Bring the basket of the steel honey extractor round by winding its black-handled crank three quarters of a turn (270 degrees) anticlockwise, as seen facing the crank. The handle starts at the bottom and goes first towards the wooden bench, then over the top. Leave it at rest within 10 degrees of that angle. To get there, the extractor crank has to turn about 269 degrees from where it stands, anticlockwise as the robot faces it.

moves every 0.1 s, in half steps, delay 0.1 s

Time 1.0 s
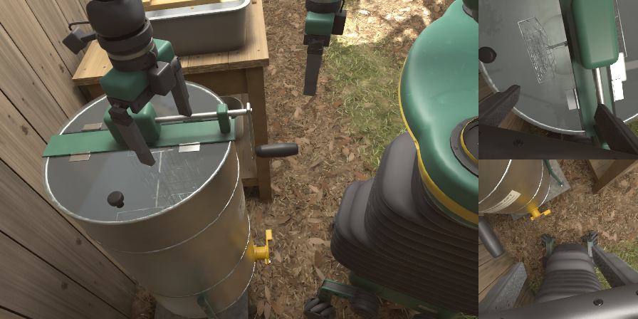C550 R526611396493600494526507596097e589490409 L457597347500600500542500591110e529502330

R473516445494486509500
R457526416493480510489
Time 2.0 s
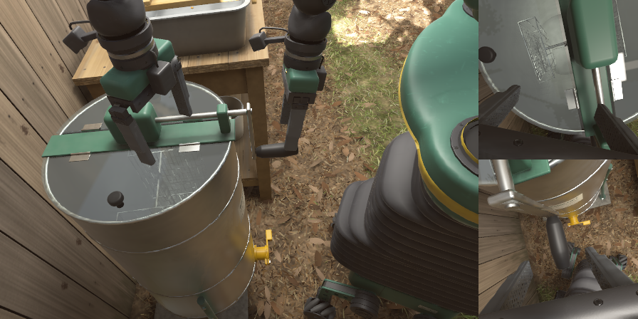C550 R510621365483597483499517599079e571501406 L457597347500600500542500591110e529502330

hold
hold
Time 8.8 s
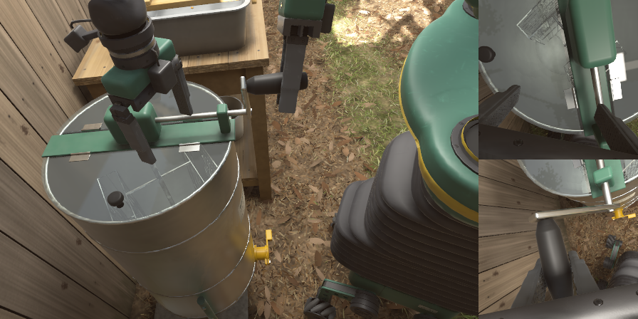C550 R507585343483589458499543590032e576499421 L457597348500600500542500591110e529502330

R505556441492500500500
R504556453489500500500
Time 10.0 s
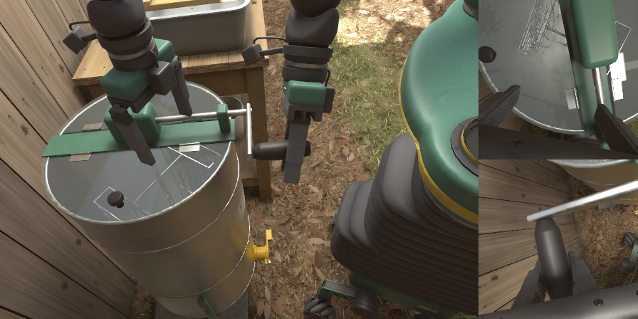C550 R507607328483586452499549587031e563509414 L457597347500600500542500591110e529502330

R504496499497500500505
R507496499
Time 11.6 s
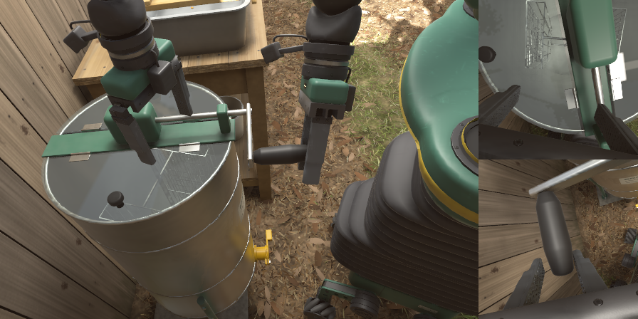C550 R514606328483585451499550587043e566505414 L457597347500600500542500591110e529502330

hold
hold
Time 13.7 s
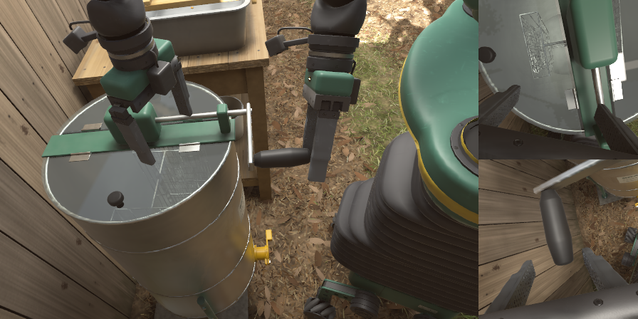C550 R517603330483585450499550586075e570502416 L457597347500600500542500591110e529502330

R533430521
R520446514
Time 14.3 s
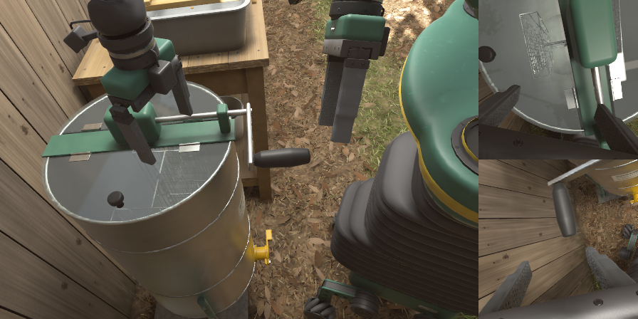C550 R523588334483585451499550587081e581495421 L457597347500600500542500591110e529502330

hold
hold
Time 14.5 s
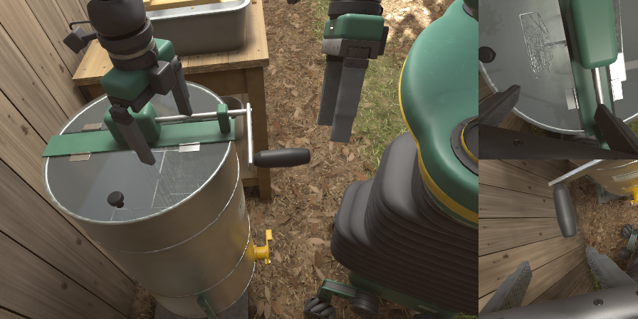C550 R523588334483585451499550587081e581496421 L457597347500600500542500591110e529502330

R504498501
hold
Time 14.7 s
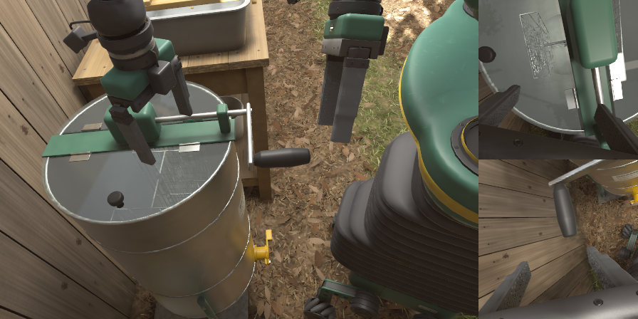C550 R523588334483585450499550587084e581496421 L457597347500600500542500591110e529502330

hold
hold
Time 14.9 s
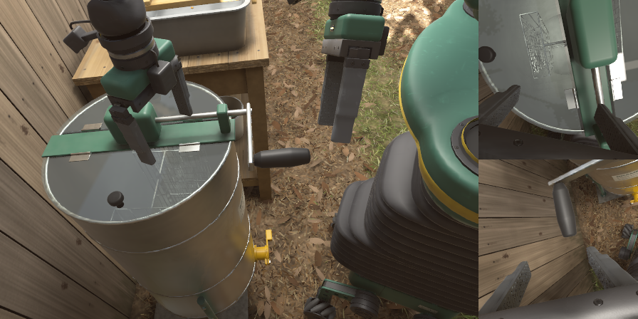C550 R523588334483585450499550587084e581496421 L457597347500600500542500591110e529502330

hold
hold
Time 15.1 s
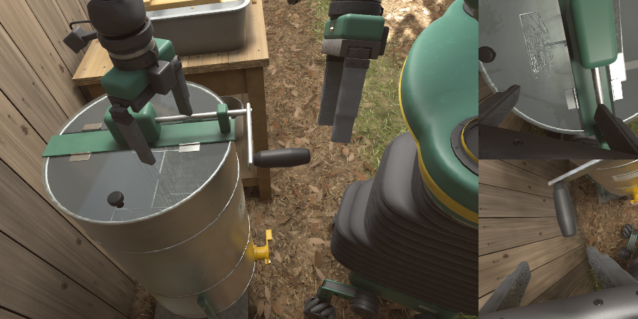C550 R523588334483585450499550587084e581496421 L457597347500600500542500591110e529502330

hold
hold
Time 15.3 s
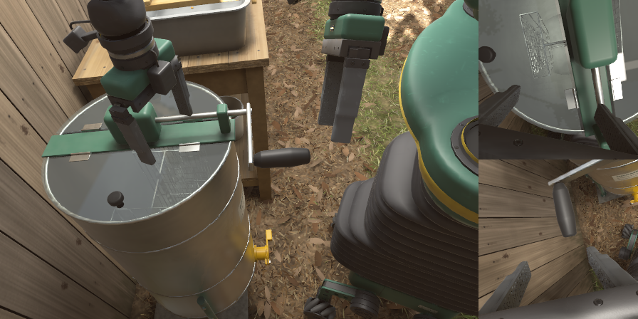C550 R523588334483585450499550587084e581496421 L457597347500600500542500591110e529502330

hold
hold
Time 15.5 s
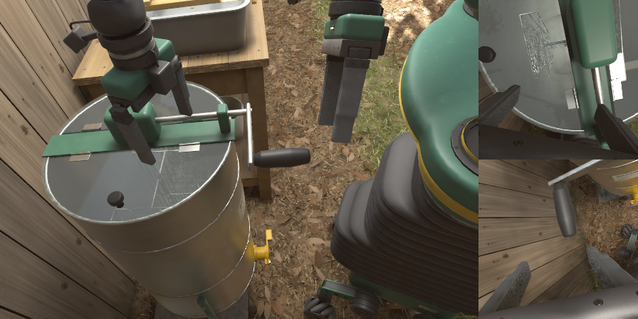C550 R523588334483585450499550587084e581496421 L457597347500600500542500591110e529502330

done
